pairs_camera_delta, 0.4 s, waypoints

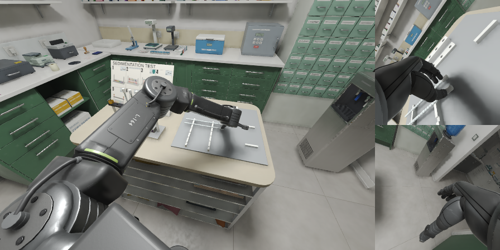R 479 179 224, 0 74 67, 87 -34 37, 81, tips 13 -10 103, 18 89 104, 3 90 105, -11 90 102, -24 88 86. L 188 -2 724, -9 57 82, -24 78 -57, 21, tips 12 -23 105, 20 -56 105, 5 -56 105, -8 -34 55, -18 -33 50. Base. Head 31 42. Camera 1395, 0 -74 -67

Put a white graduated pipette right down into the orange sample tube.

R: position x=+0 y=+0 z=+0 rotation rx=+0.0 ry=+0.0 rz=+0.0 middle middle_x=+0 middle_y=+0 middle_z=+0 | L: position x=+0 y=+18 z=+12 grip=+1 thumb thumb_x=+0 thumb_y=+0 thumb_z=+0 middle middle_x=+0 middle_y=+0 middle_z=+0 ring ring_x=+0 ring_y=+0 ring_z=+0 little little_x=+0 little_y=+0 little_z=+0 | base forward=+0 left=+0 turn_left=+0.0 | head pan=+0.1 tilt=+0.0
